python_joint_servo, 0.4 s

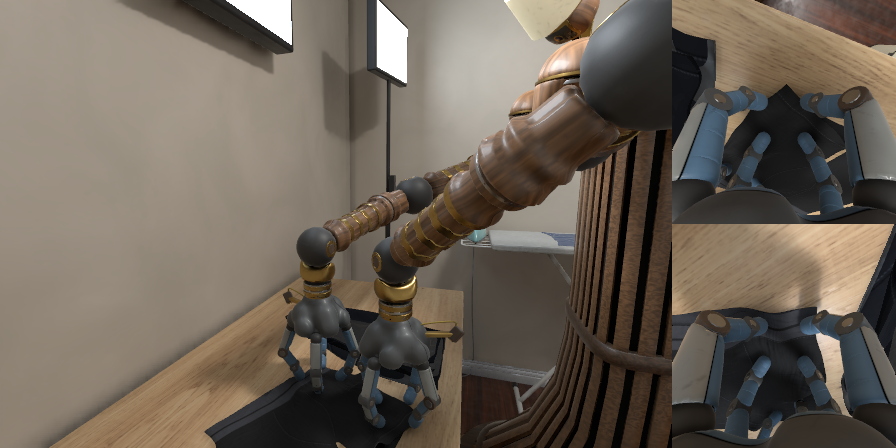R joints -33 72 -83 42 73 -81 -123, 565 409 21, 0 -1 -100, -95 -30 0, 66, tips 0 -43 179, 42 0 179, 0 42 179, -42 0 179. L joints 87 98 -128 131 69 -57 21, 390 465 21, 0 0 -100, -89 46 0, 66, tips 0 43 179, 43 0 179, 0 -43 179, -43 0 179. Torso joints 295. Camera 281 1061 465, 34 -93 -16, -94 -34 -2
right.servo_j([-0.570, 1.263, -1.457, 0.737, 1.275, -1.420, -2.139])
right.gripper.move(0.066)
right.move_thumb(0.000, -0.043, 0.179)
right.move_index(0.042, 0.000, 0.179)
right.move_middle(0.000, 0.042, 0.179)
right.move_ring(-0.042, 0.000, 0.179)
left.servo_j([1.523, 1.708, -2.242, 2.293, 1.197, -0.986, 0.361])
left.gripper.move(0.066)
left.move_thumb(0.000, 0.043, 0.179)
left.move_index(0.043, 0.000, 0.179)
left.move_middle(0.000, -0.043, 0.179)
left.move_ring(-0.043, 0.000, 0.179)
torso.move(0.295)

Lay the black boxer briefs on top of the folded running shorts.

right.servo_j([-0.578, 1.267, -1.484, 0.719, 1.298, -1.399, -2.143])
right.gripper.move(0.065)
right.move_index(0.043, 0.000, 0.179)
right.move_ring(-0.043, 0.000, 0.179)
left.servo_j([1.519, 1.698, -2.252, 2.284, 1.184, -0.982, 0.365])
left.gripper.move(0.067)
torso.move(0.296)
